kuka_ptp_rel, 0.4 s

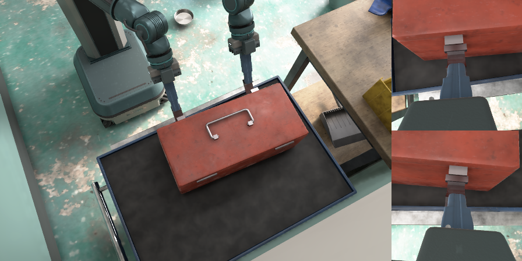R joints -24 110 150 -18 -60 33, 788 95 1082, 57 -4 -82, -7 -100 0, 0. L joints 16 92 149 13 -57 -23, 803 335 1082, 57 -4 -82, -6 -100 0, 0. Torso joints 789. Camera 1145 -25 1887, -30 16 -94, 45 90 1

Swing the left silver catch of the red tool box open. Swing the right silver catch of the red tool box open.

R: PTP_REL {A1 0.66, A2 7.4, A3 7.2, A4 3.89, A5 -4.99, A6 -2.44}
L: PTP_REL {A1 -0.45, A2 8.0, A3 7.8, A4 -2.82, A5 -5.55, A6 1.81}
